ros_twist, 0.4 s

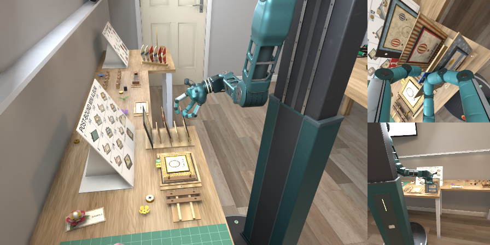R 174 -363 122, 53 -16 -83, -80 24 -55, 9, tips 0 -24 146, 6 3 136, -6 3 136. Base. Camera 607 582 709, -36 -78 -52, -91 42 1

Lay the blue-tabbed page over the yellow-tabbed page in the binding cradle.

twist: {linear: {x: -0.001, y: -0.001, z: 0.000}, angular: {x: 0.00, y: 0.00, z: 0.00}}
gripper: {position: 0.000}
thumb: {thumb_x: 0.000, thumb_y: 0.035, thumb_z: 0.004}
index: {index_x: 0.000, index_y: 0.000, index_z: 0.000}
middle: {middle_x: 0.000, middle_y: 0.000, middle_z: 0.000}
cmd_vel: {linear: {x: 0.000, y: 0.000}, angular: {z: 0.000}}
